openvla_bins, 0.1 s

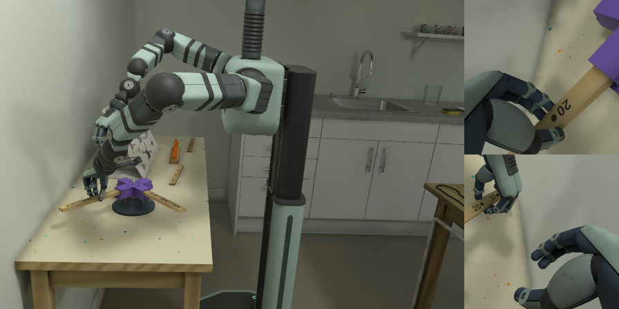R -409 -34 1375, -7 95 31, -65 19 -73, 34, tips 12 16 104, 20 62 105, 6 62 105, -9 33 55. L -408 125 1259, -10 95 31, 80 26 -55, 17, tips 11 -23 104, 20 -52 105, 4 -53 105, -8 -36 47. Base. Camera 620, 7 -95 -31

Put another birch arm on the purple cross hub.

128 128 128 128 128 128 108 128 128 128 128 128 128 128 128 128 128 128 128 131 127 132 128 128 128 6 128 128 128 128 128 128 128 128 128 128 128 128 128 128 128
